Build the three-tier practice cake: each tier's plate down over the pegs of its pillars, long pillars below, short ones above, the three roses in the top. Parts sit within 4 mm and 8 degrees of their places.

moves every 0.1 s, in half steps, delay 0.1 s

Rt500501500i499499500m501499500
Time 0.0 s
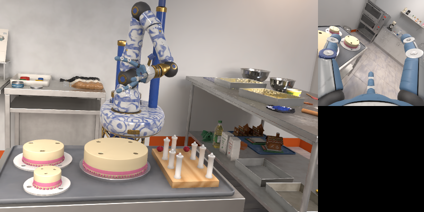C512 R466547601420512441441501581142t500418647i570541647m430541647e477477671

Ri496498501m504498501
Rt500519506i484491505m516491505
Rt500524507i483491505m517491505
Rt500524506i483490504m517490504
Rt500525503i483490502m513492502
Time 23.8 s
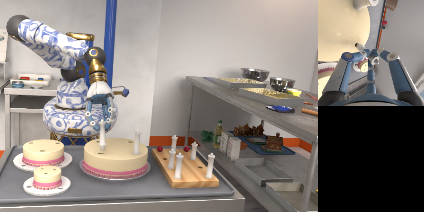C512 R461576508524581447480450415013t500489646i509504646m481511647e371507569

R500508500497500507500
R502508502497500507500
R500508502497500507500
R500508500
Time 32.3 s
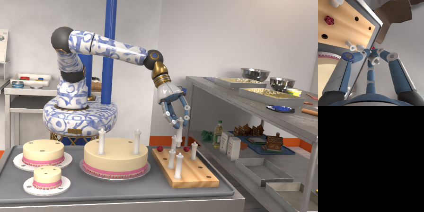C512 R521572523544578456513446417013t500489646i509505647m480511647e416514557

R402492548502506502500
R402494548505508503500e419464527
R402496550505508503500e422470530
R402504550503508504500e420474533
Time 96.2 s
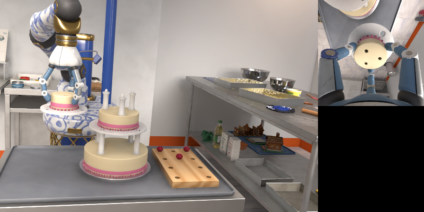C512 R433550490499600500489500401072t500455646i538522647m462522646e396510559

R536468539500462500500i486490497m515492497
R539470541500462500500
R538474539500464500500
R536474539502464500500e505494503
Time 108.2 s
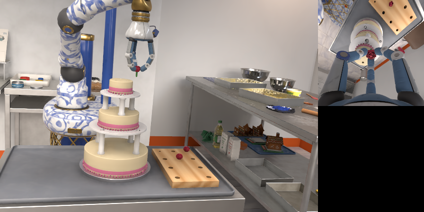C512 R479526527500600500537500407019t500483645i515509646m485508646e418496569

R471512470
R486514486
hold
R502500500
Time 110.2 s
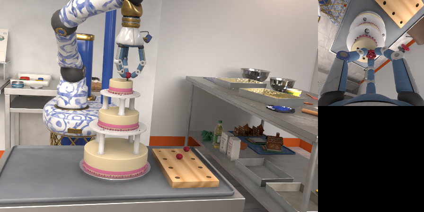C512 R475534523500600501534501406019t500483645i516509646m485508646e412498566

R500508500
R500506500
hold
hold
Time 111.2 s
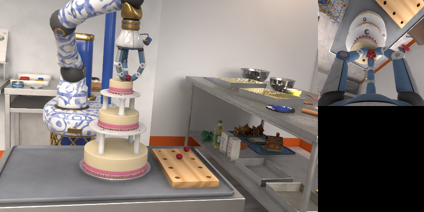C512 R475536523500600501534501406023t500481646i517510646m484509646e411498566

Rt500498500i502501500m498501500
Rt500493500i506503500m493504500
Rt500494501i505503501
hold
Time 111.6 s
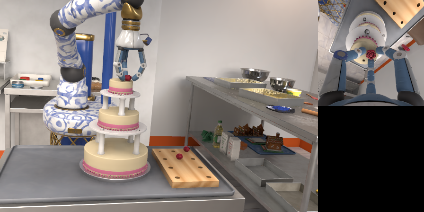C512 R475536523500600501534501406034t500475646i522512646m479512646e411498566

hold
R500496500t500499500
R500490500m500500501
R500474500
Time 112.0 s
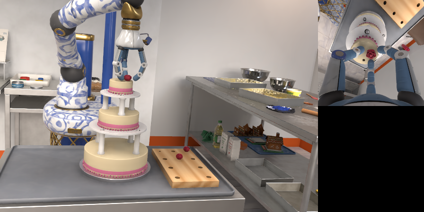C512 R475535523500600501534501406038t500473646i523513647m477513646e412498566

R502452502
R518458513498502500500
R548488533
R564524545500502500500
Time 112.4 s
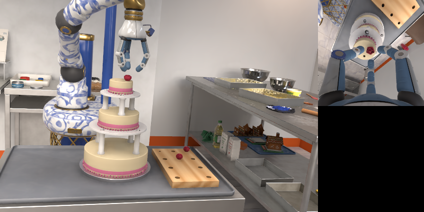C512 R478528525501600501534500406038t500473646i523513647m477513647e416497568

R566552546500502500500
R562566545
R561570543500502498500
R561570543500504498500
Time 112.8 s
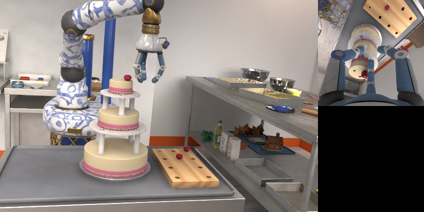C512 R495542536500600500532500405038t500473646i523513647m477513647e422499567

R561570543
R561570543
R559570541500502500500
R559570541
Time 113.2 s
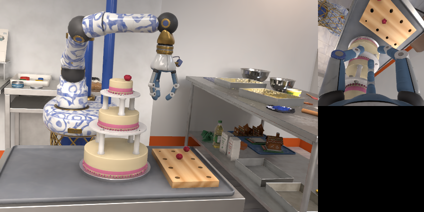C512 R508557545500600500531500405038t500473646i523513647m477513647e430504566

R561570543500502498500
R561570543500502498500
R561570543500502498500
R559570541500502500500
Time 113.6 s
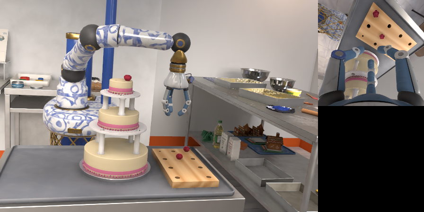C512 R520571553500600500529500404038t500473646i523513647m477513647e439509566

R557572540500502500500
R554574538500502498500
R550578535
R539572526500502498500
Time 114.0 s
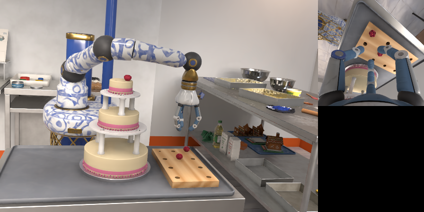C512 R534590563500600500528500404038t500473646i523513647m477513647e454521569

R523556515
R509534507
R501514504
hold
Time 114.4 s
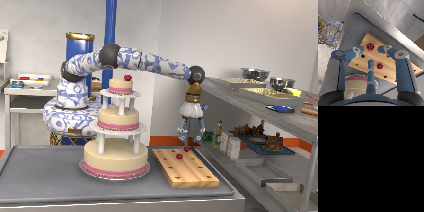C512 R537598565500600500527500404038t500473646i523513647m477513647e457525569

hold
hold
R500520500
R498540500
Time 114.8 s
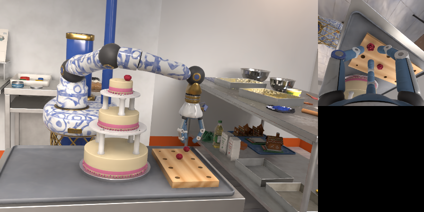C512 R537599565501600500527499404038t500473646i523513647m477513647e457525569

R498544500
R500536498
R500518500
R500506500
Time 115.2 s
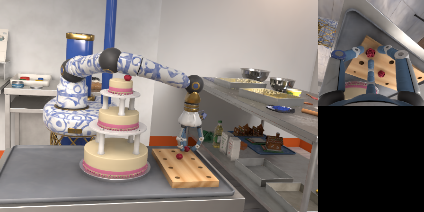C512 R537607565500600500527500404038t500473646i523513647m477513647e457529568

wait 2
Rt500502500i497499500m503498500
Rt500508500i495498500m505497500
Rt500505500i495497500m505497500
Rt500505500i495497500m505497500
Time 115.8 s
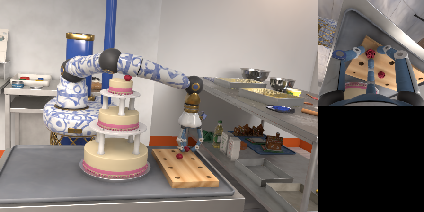C512 R537608565501600500527500404032t500476646i521512647m479512647e457529568

Rt500501500i499499499m502499499
Rt500506498i493496496m508495496
Rt500514494i483490491m517490490
Rt500521490i476486485m525486484
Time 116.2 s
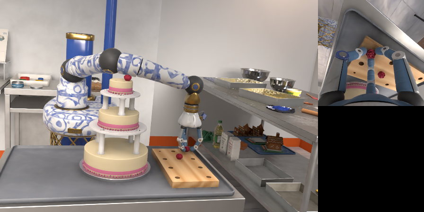C512 R537608565501600500527500404021t500481646i516509645m484509646e457529568

R500494500t500520489i476486485
R500474500t500519490i478486486
R498448500t500518491i479487487m523488486
R493420497498500500500t500517491i480487487m522488486
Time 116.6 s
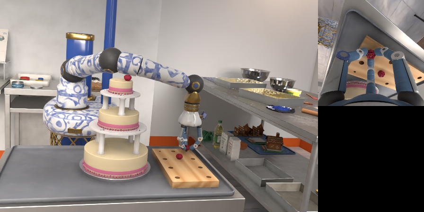C512 R537604565501600500527500404018t500483646i514509645m485508645e457526569

R489400494m522489487
R480392487i481487488
R471396480500502500500m521489488
R460402474500506500500t500516492
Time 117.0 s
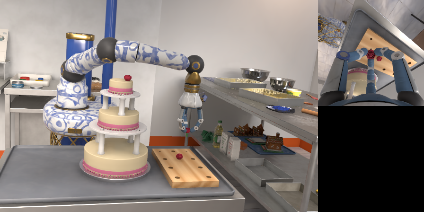C512 R535585563501600499527499404019t500483646i515509645m485508645e453518570

R448408468500510502500
R437418459500512502500
R430426454500512502500
R426432453502510502500
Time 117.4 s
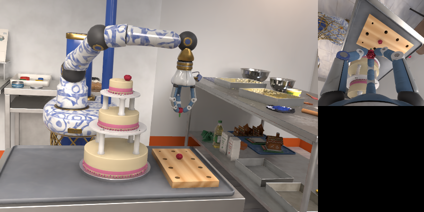C512 R522563555501600499520499402019t500482646i515509645m485508646e440505569

R426434453502510500500i482488489m520490488
R426434451500512500500
R426434453500512502500
R426434453500510502500
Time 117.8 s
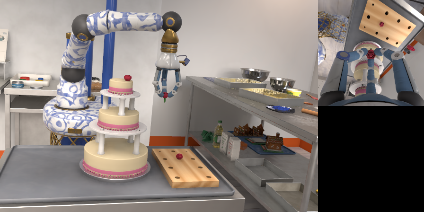C512 R507550546501600499512499401019t500483646i515509645m485508645e429500568

R426434451500510502500
R426434451500512502500
R426434453500512502500
R424434451500512502500
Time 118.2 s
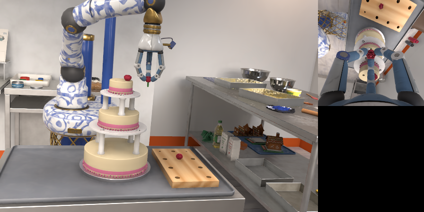C512 R489534534501600500503500400019t500483646i515509645m485508645e418494570

R424440451500512502500
R421460449498512502500
R424484451498512502500
R448514468
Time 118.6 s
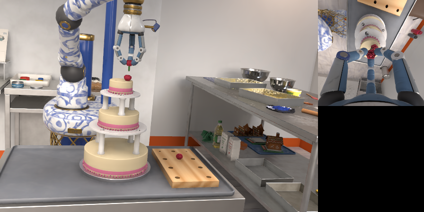C512 R471523524500600499494500400019t500483646i515509645m485508645e412492571

R477536485
R495530497
R500510500
hold
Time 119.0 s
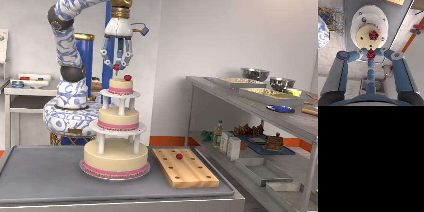C512 R466528521500600499492499400019t500483646i515509645m485508645e408493570

hold
R500508502502500500500
R498516502502500498500
R498516502i483487489
